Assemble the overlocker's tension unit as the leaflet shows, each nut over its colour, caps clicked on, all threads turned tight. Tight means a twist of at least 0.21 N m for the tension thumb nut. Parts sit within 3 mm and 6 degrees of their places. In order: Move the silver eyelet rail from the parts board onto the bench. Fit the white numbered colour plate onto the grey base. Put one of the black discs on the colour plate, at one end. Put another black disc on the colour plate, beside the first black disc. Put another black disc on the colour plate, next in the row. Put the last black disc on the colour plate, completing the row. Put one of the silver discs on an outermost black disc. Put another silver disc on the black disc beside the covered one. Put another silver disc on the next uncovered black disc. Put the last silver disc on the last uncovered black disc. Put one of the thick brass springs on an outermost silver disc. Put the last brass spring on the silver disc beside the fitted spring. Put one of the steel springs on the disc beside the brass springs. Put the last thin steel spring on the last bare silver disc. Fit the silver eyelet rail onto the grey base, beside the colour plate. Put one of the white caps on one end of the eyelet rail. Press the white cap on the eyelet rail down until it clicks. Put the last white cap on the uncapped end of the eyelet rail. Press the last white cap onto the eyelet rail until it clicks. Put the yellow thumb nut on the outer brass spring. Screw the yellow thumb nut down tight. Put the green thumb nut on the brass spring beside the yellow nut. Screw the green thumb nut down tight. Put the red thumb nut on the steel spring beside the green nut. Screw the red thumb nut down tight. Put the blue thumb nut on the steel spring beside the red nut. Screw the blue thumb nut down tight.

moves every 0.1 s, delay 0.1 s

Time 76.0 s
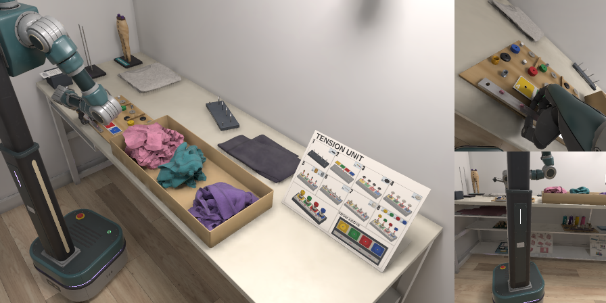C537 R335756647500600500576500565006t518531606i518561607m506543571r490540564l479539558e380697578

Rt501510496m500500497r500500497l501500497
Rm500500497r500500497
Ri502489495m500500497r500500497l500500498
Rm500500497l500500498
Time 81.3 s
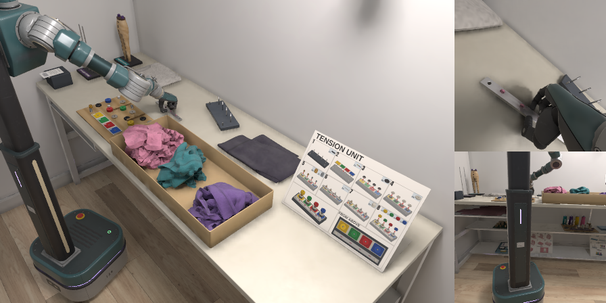C537 R426758676500600500576500565006t518532607i518560608m506546562r490543556l478541551e410674583

Rt500497501i500502500
Rt500497501i500503500
Rt500495500i499506499m500500501r500500501l500500501
Rt499496500i499506500m500499505r500498504l500499503
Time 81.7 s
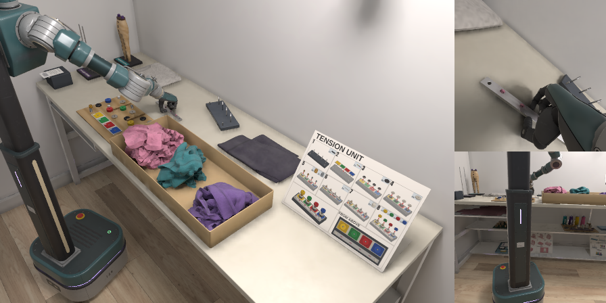C537 R426758676500600500576500565011t518529607i518563608m506546562r490543556l478541551e410674583

Rt499498499i499504500m500499506r500499504l501497504
Rm500500506r500498506l501498505
Rm500500506r500499505l501499503
Rm500499505r500500504
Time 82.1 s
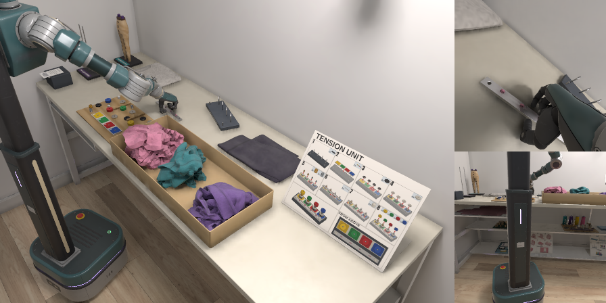C537 R426758676500600500576500565016t517526607i517568608m506545569r490541561l479539556e410674583

Rm500499504r500500502l500500502
Rr500500502
R498497499t500498500i500502500
R498490499t499492501i499507500r500500502l501500502
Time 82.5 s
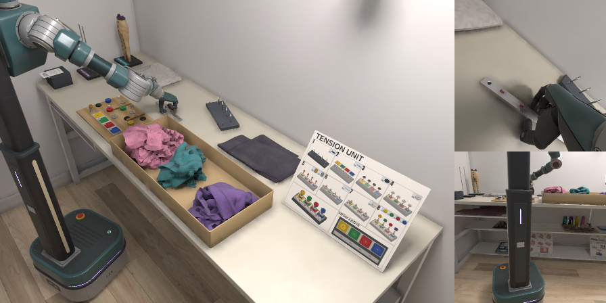C537 R426758676500600500576500565016t517526606i517568608m506544574r490541565l478539558e410674583

R498481499t499491501i499510500
R493473497t499492501
R484471494
R471477488
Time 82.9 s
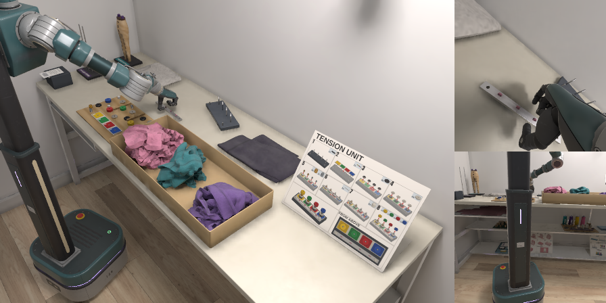C537 R424749676500600501576500565030t516516608i516578608m506544574r490541566l479539559e413671580

R460485484
R453492480
R450497479
R449500479
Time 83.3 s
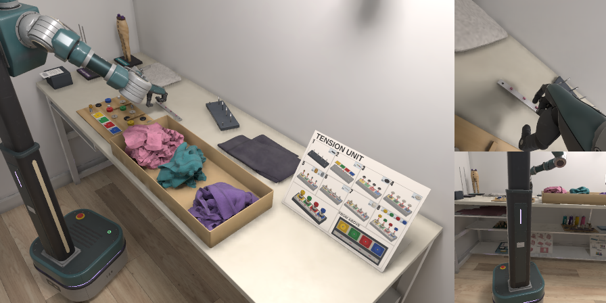C537 R408744669500600501576500565031t516515608i516579608m506544574r490541566l479539559e412673574

R448500479e491510493
R448500479
R448500479499499500500
R448501479
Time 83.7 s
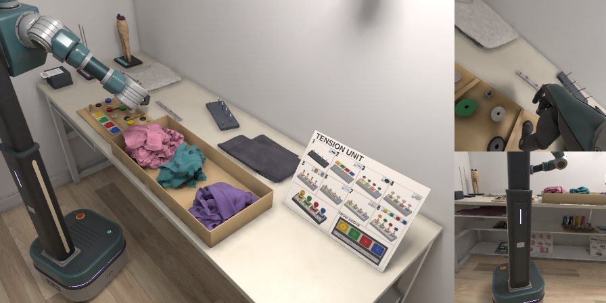C537 R388744660500600501576500565031t516515608i516579608m506544574r490541566l479539559e407678571

R448500479
R449501478e482516499
R449501479e481516500
R455505482e480516500
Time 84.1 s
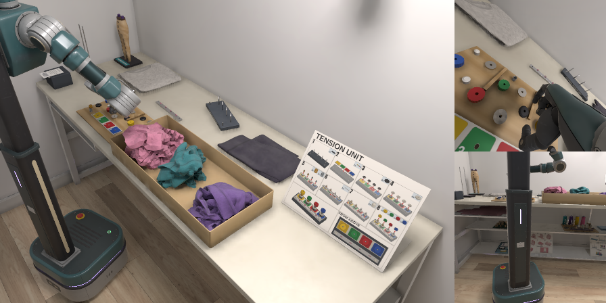C537 R367744651500600500576500565031t516515608i516579608m506544574r490541566l479539559e399685570

R462509484e481515499
R475513489
R487513495
R495509498
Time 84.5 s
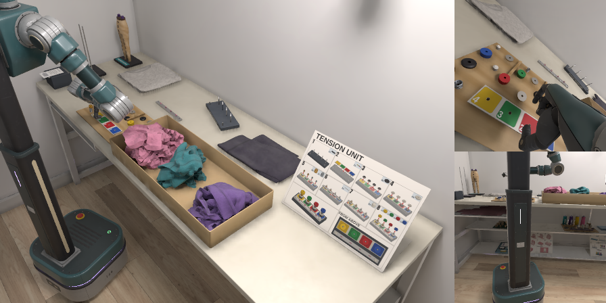C537 R354748646500600500576500565031t516515608i516579608m506544574r490541566l479539559e393690570

hold
hold
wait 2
R500500499
R501500498
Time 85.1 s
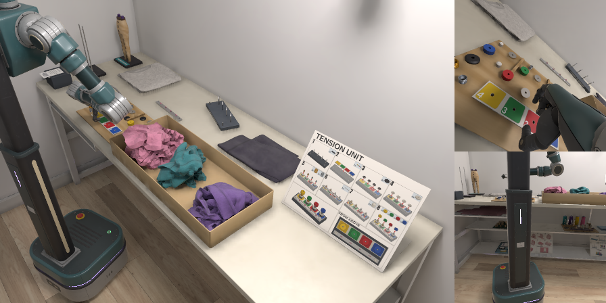C537 R353750646500600500576500565031t516515608i516579608m506544574r490541566l479539559e393690570

R501501498500499500500
R501501498
R500503499
R499505499
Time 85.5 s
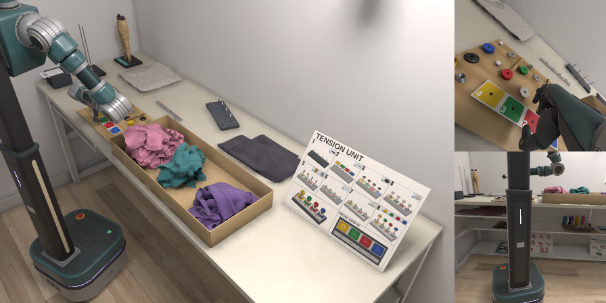C537 R354750645500600500575500566031t516515608i516579608m506544574r490541566l479539559e393690569

R498506500
R498506500
R499505500
R499505499
